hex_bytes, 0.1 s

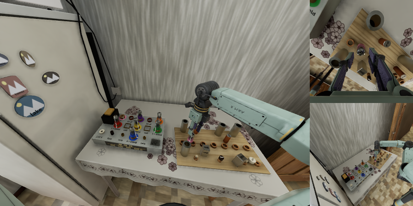R 213 447 377, 0 100 0, 83 0 55, 41. Base. Head 24 35. Camera 566, 0 58 82, 100 0 0

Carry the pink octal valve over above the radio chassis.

7F6800846800800800A87800800800800800
